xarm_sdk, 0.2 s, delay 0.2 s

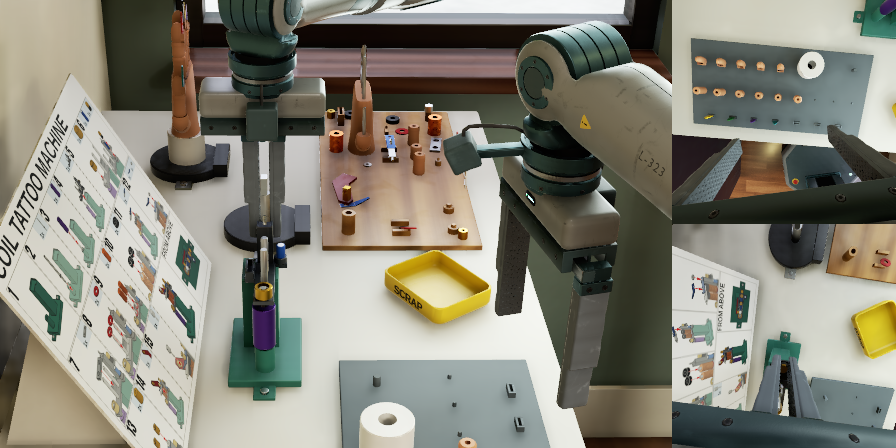R 708 -133 141, 0 0 -100, -97 23 0, 11. L 528 196 178, 0 0 -100, 0 -100 0, 128. Base. Camera 914 925 767, -23 -83 -50, -97 25 1
right.set_servo_cartesian([708.0, -132.6, 140.8, -179.9, 0.1, -103.3])
right.set_gripper_position(72)
left.set_servo_cartesian([527.8, 195.8, 177.8, -180.0, 0.1, 0.1])
left.set_gripper_position(850)
base.move(0.0, 0.0, 0.0)

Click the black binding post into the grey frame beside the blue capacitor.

right.set_servo_cartesian([708.2, -132.4, 140.8, -179.9, 0.1, -103.3])
right.set_gripper_position(171)
left.set_servo_cartesian([527.5, 195.9, 177.6, -180.0, 0.1, 0.1])
